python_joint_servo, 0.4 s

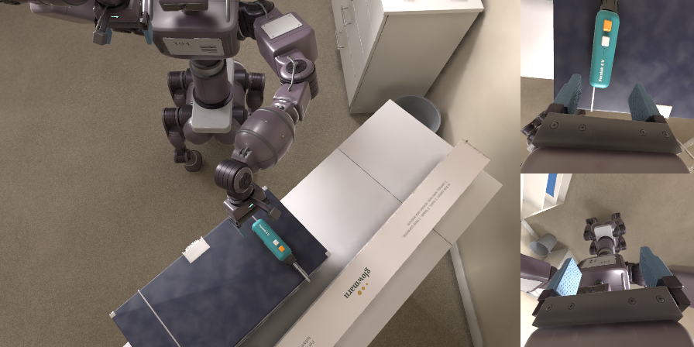R joints 160 65 -89 99 -38 105 -107, 449 -97 555, 0 0 -100, 0 -100 0, 94. L joints 122 48 -90 56 -94 87 -105, 854 225 324, 32 28 -90, 67 -75 1, 76. Torso joints 176. Camera 1157 241 1306, -41 0 -91, -2 100 0
right.servo_j([2.790, 1.141, -1.547, 1.731, -0.656, 1.841, -1.874])
right.gripper.move(0.094)
left.servo_j([2.121, 0.841, -1.569, 0.980, -1.636, 1.525, -1.836])
left.gripper.move(0.076)
torso.move(0.176)

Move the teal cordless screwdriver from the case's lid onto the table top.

right.servo_j([2.790, 1.140, -1.547, 1.730, -0.656, 1.841, -1.874])
left.servo_j([2.057, 0.827, -1.575, 0.880, -1.652, 1.455, -1.898])
